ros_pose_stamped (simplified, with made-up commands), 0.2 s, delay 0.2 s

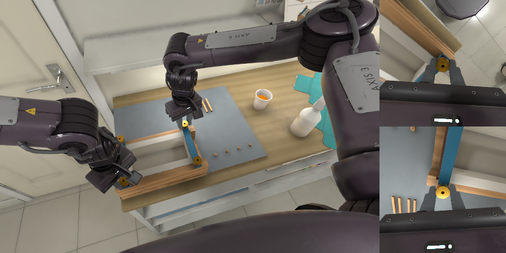R 514 -113 122, 0 0 -100, -29 96 0, 27. L 361 113 122, 0 0 -100, -62 78 0, 25. Base. Head -16 54. Camera 126 -20 654, 56 -16 -81, -28 -96 0
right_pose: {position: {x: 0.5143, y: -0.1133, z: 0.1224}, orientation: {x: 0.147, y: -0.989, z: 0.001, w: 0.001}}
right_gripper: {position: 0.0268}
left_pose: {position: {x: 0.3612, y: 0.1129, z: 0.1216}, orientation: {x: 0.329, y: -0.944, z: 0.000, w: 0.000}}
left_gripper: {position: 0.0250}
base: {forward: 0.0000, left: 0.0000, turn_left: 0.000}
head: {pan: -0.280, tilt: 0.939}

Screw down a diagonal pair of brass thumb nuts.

right_pose: {position: {x: 0.5146, y: -0.1130, z: 0.1215}, orientation: {x: -0.137, y: -0.991, z: 0.000, w: 0.001}}
right_gripper: {position: 0.0378}
left_pose: {position: {x: 0.3614, y: 0.1130, z: 0.1212}, orientation: {x: 0.047, y: -0.999, z: 0.000, w: 0.001}}
left_gripper: {position: 0.0380}
